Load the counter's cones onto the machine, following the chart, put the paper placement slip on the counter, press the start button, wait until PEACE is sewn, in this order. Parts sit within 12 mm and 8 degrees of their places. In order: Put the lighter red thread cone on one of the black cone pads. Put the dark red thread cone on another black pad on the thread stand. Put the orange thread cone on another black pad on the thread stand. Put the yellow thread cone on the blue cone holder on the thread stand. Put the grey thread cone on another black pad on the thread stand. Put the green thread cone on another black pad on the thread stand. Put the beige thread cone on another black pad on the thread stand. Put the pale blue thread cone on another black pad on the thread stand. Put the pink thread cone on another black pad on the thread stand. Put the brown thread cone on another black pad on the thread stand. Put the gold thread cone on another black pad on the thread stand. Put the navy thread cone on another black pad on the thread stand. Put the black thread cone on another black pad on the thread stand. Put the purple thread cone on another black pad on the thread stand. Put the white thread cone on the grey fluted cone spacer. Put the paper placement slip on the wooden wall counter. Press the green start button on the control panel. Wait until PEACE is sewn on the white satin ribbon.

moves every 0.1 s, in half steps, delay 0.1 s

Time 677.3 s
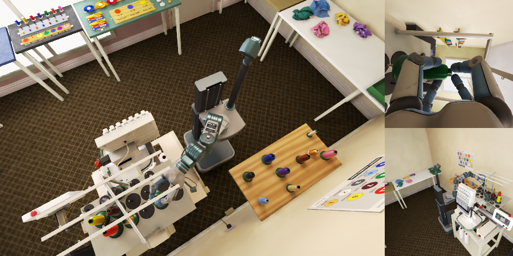C568 R458708249434514426443427538037t500465657i519500651m500520652r463500657e528737350

R392512496494530506500i500498500m496499500r520498493
R402512496495526508500i500498500m496499500r520498493
R421512499497522507500i499498499m496498499r520498492
R442510499496516505500i499498499m496498499r520498492
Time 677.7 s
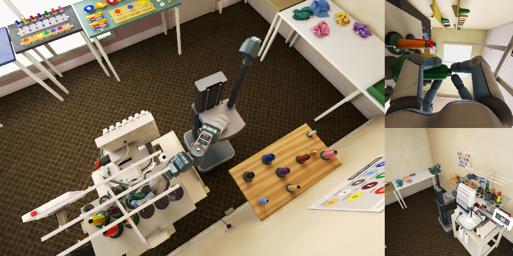C568 R435710249419509442455427551037t500465657i519500651m500521652r463500657e521742336

R468506499498508504500i499498499m496498499r520498492
R488502500i499498500m496499500r520498493
R498498501498502501500i499498500m496499500r520498493
Ri499498500m496499500r520498493
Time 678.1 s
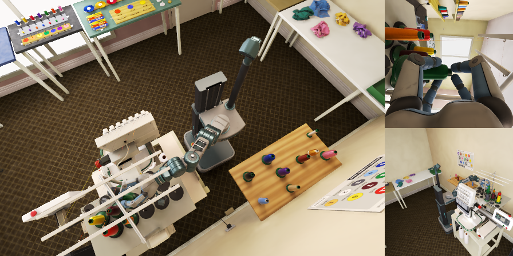C568 R426712249415506448461426555037t500465657i519500651m500520652r463500657e518745330

R502500499i499498500m496499499r520498493
Ri499498499m496499499r520498493
Ri499498499m496499499r520498493
R500500500i499498499m496499499r520498493
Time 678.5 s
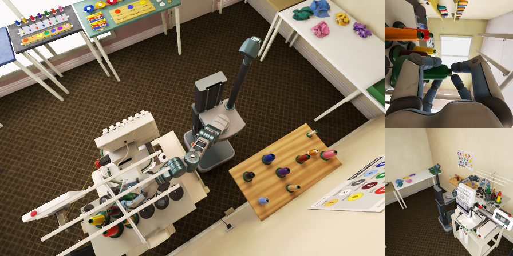C568 R426711250415506448461427556037t500465657i519500651m500521652r463500657e518745330

R495502496i499498500m496499500r520498493
R491504497i499498500m496499500r520498493
R493508497i499498500m496499500r520498493
R497512499i499498500m496499500r520498493e496496517
